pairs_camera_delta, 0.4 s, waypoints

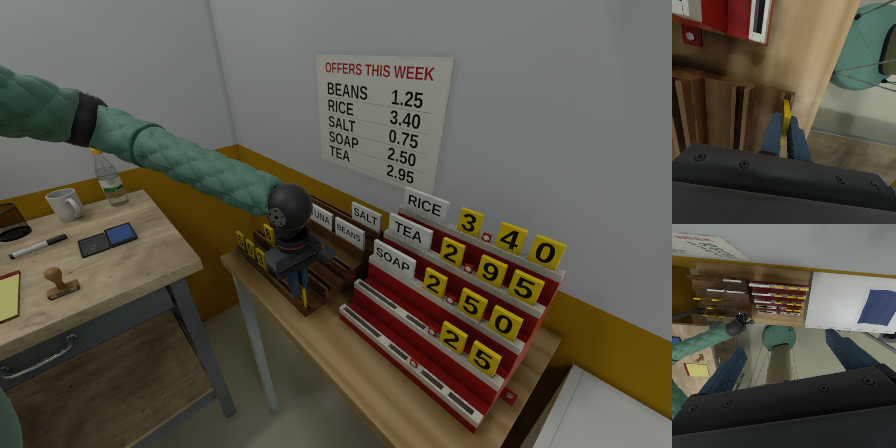R 205 -391 232, 3 85 53, 86 25 -45, 110. L -82 145 666, 3 85 53, -75 37 -55, 10. Camera 474, -3 -85 -53

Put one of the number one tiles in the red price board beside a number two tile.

L: position x=+0 y=-3 z=-2 grip=-10
